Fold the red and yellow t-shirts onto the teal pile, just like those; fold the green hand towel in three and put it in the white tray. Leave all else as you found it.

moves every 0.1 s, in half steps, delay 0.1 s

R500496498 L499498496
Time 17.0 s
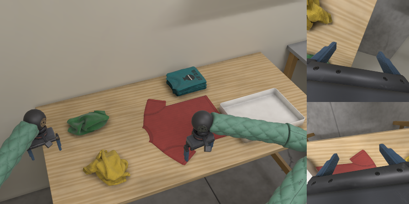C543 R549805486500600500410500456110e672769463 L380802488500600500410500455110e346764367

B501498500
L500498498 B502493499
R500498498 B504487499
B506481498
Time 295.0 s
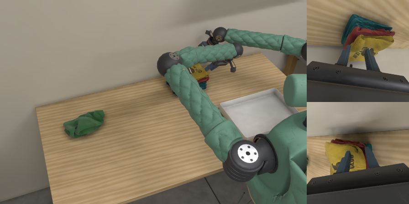C543 R568810682447584515576539552038e713757620 L582810652444579524425464444038e521731558

R500452490502504491500e474480502 L502454481498504492500
R488442482503506487500e463460500 L496440470501506485500
R486440472504508481500 L492442455498508480500
R480430463504508479500 L486432446499508478500
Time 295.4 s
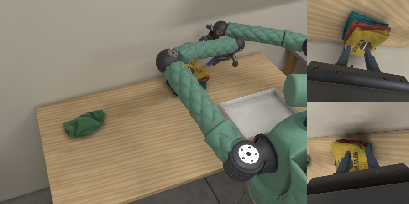C543 R567798679456588519581531549038e709748619 L582797646453584526420471447038e513726551

R476438456504508479500 L484438438499508478500
R471446453504506479500 L478446435497508478500e433498447
R467454450502506481500 L474454436498508480500
R465462452502506483500 L472462437498508482500
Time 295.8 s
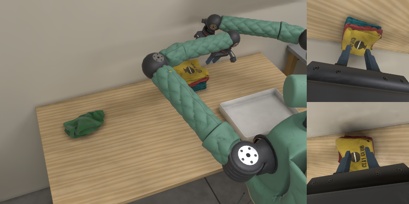C543 R563787671469592522587518546038e699736618 L579787635466590527414482452038e498723539

R466470456503506485500e432470490 L473474442497506484500
R474480465502504489500 L480482457497504488500
R482486473500502492500 L487486468498502492500
R495494489 L494492483
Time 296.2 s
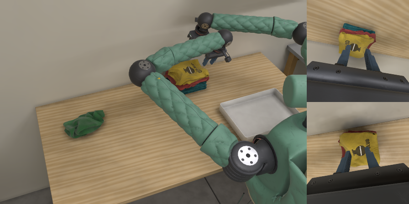C543 R556782663479595525590509543038e690729616 L573782624477593528411491456038e488725529

R501494496
L504498499500500500500
hold
hold
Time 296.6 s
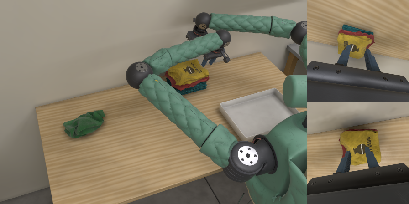C543 R555782662479595524590508543038e689729616 L573782623478594527410492456038e487725528

hold
R503496497
L504498499
hold
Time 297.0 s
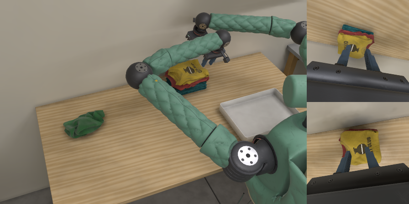C543 R555782662480595524590508543038e690729616 L572782623478594527410492456038e487725528

R504496499 L504496499
hold
hold
B500501500
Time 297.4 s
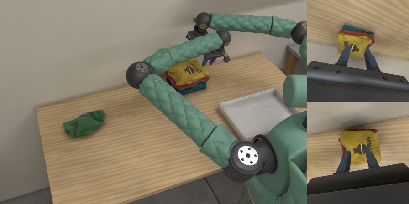C543 R555782662479595524590508543038e690729616 L573782623478594527410492456038e487725528

B499506500
B498513500
B498520499
B497527500
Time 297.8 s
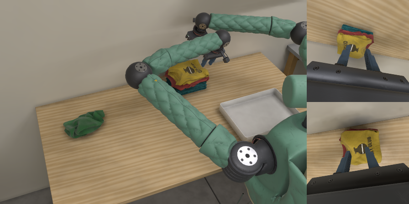C543 R552782660479595524590509543038e686729614 L569782621478594527410491456038e483725526

B496534500
L497498497 B496539500
B495544500
B494550500
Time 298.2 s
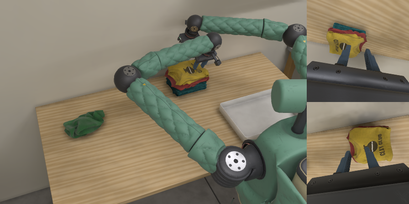C543 R537782653479595524590509543038e671729606 L554782614478594527410492456038e468725519

B494553499
B494557500
B493560500
B493563500
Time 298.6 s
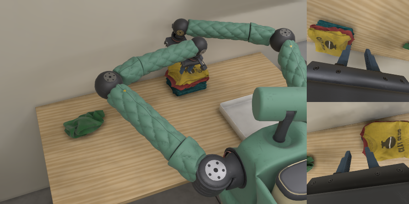C543 R519782644479595524590509543038e650729595 L536782605478594527410492456038e447725508

B493564500
B492565500
B492563500
B493564500
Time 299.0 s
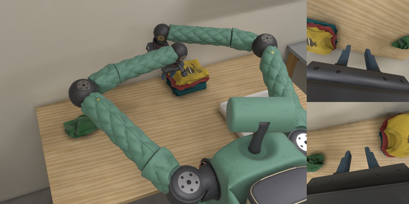C543 R494782631480595524590508543038e625729583 L511782592478594527410492457038e423725496

B493561500
B493557500
B494553500
B495552500
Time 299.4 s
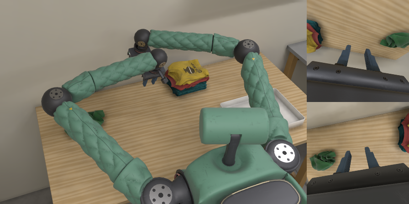C543 R469782619480595524590508543038e604729572 L486782579478594528410492457038e401725485

B495547500
B495540500
B496534500
B497528500
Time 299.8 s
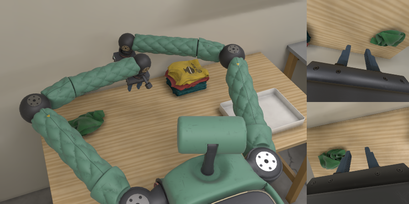C543 R454782611480595524590508543038e588729564 L471782572478594528410492457038e385725477

B497522500
B498514500
B499508500
hold
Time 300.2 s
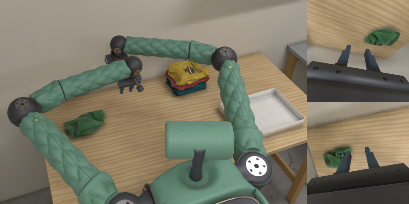C543 R447782608480595524590508543038e582729561 L464782568478594528410492457038e379725474

hold
hold
hold
hold
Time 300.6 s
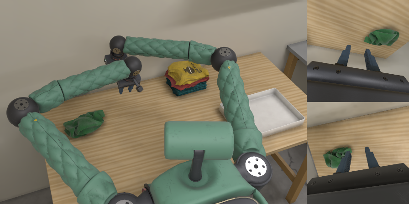C543 R447782608479595524590509543038e581729561 L464782569478594527410492457038e378725474

hold
hold
hold
R501498496498506500496 L489498494498506500496
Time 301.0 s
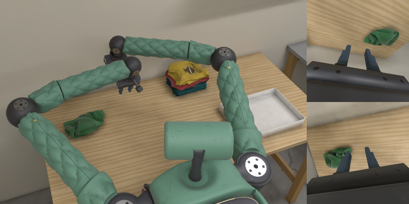C543 R447782608480595524590508542038e581729561 L464782568478594527410492457038e378725474

R501500494496514501500 L469498488496514501500
R496502491496522501500 L447498481494524501500
R494502489494530501500 L434500478494530501500
R494504489494532501500 L428502479494532501500e456524450
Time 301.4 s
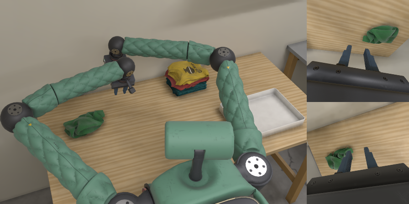C543 R446783606483595524595510528034e579729561 L454782565482594527405490472034e371728466

R497506488494532499500 L430502480492532502500e458522450
R497506488492532500500 L433502484492532502500e466522456
R497506488492532502500 L435504485492532500500
R500508490492532502500e469508499 L433506486492532502500
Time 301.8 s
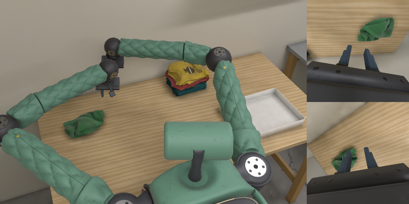C543 R445785604488597522599511504034e575729560 L439783562488596526401488496034e362732454

R497510488494532501500 L433506486492532502500
R497508486494532501500 L436506487492532502500
R497510486492532502500 L438506489492530502500
R499510488492532500500 L437508493492532502500
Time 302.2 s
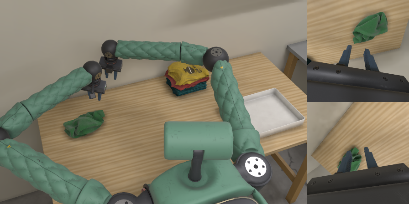C543 R444787602492598520597512480034e572728560 L424786560492597522403488520034e356736444

R499512488492532500500 L439508493492532502500e487520480
R497512486492532502500 L439508493492532502500e490516484
R497510486494532501500 L441506494492532502500e491518486
R497512486494532501500 L444510496492532502500e494516493
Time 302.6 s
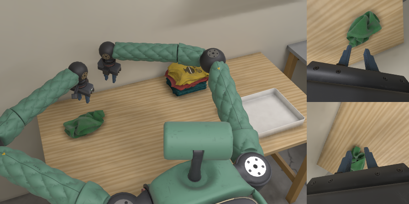C543 R443790599496599516590511457034e569730559 L411788559497598518410489543034e352739438

R497514486492532502500 L442512498493532504500e495518497
R499516486492532502500 L442514498492532502500e496520499
R499516486492532500500 L443518500492532502500
R499518484492532500500e473520498 L441520503492532502500
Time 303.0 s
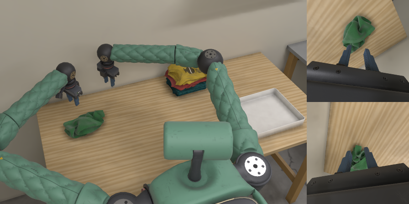C543 R441794597499599511576508436034e566731559 L398792559499599512423491564034e350742434

R499518484494532501500e471516498 L444522506492532502500
R499518484494532501500 L446522508492532502500
R499520484492532502500 L444526508493532504500
R499522484492530502500 L445528510493530504500
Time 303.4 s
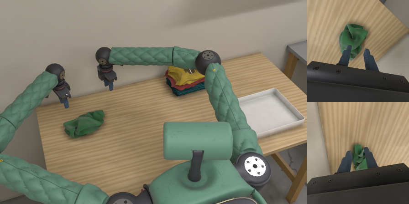C543 R440800593500600505557504418034e564733559 L383799561500600506443495582034e350745435

R499522484494532501500 L445528512492530502500
R499520484494528501500 L453524510494528501500e508514529
R499518486494524501500 L461522509494526501500e510508528
R499512488496518501500 L471516508496520501500e510510528
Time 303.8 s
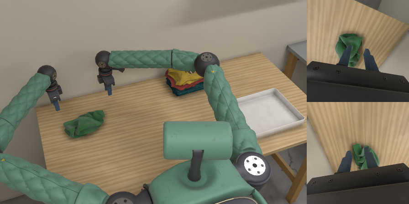C543 R439804591500600502541501409034e563736560 L374804563501600501459499591034e351747437

R500508492496514501500 L481510506498512502500
R501500496498508500500 L490502502498506502500
R503500497
hold
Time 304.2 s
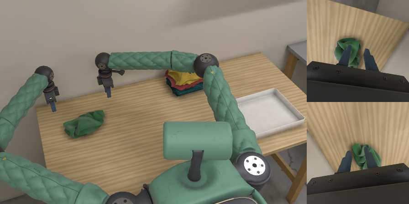C543 R439806590500600500535500406034e563737560 L371806564500600500465500594034e351748438

hold
R494504501500502500500
R483516506500506500500e458518493
R473532508500510500500
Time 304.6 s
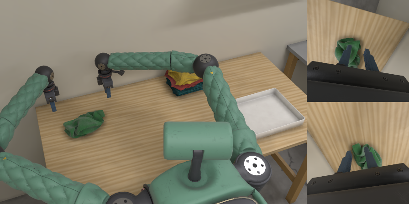C543 R437808590500600500533500406034e561738560 L371806564500600500465500594034e351748438

R469540509500512500500
R471548506500512500500
R477550507500512500500
R482550504500512502500
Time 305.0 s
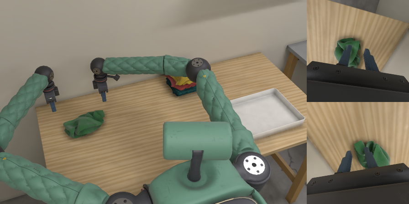C543 R431818592501600499525499403034e553744559 L371806564500600500465500594034e351748438

R486552503500510502500e459544493
R490548502e461540492
R492542500502504500500e461540492
R498532500e472536494
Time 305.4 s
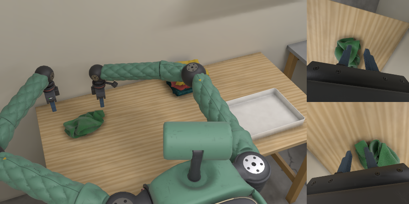C543 R428829593500600500520500402034e549750558 L371806564500600500465500593034e351748438

R502520500e476530495
R504508499e478522495
hold
R502496498
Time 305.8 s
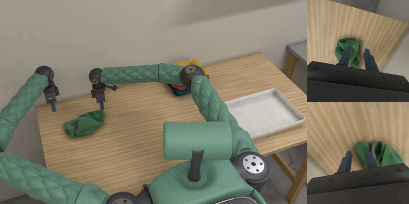C543 R428833593500600500519500402034e548751558 L371806564500600500465500593034e351748438

hold
R502498500
R502504500500502500500
R502514500
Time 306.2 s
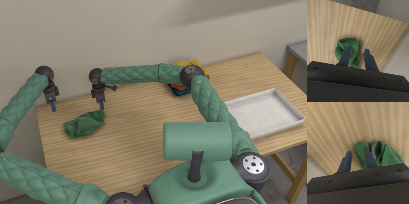C543 R427833593500600500518500402034e548752558 L371806564500600500465500593034e351748438

R502524498
R502532498
R502534500
R502532500
